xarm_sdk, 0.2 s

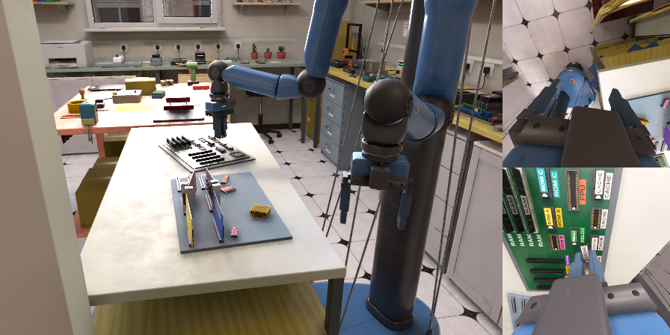R 376 -438 63, 0 0 -100, -94 -33 0, 14. L 354 365 114, 1 1 -100, 81 -59 1, 94. Base. Camera 827 879 477, -37 -85 -37, -92 40 0
right.set_servo_cartesian([375.6, -437.9, 63.0, -179.9, 0.1, -70.7])
right.set_gripper_position(126)
left.set_servo_cartesian([353.8, 364.8, 114.3, 179.6, -0.8, 53.9])
left.set_gripper_position(850)
base.move(0.0, 0.0, 0.0)

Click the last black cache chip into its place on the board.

right.set_servo_cartesian([369.5, -470.2, 59.7, -179.9, 0.1, -78.2])
right.set_gripper_position(0)
base.move(-0.1, 0.0, 0.0)
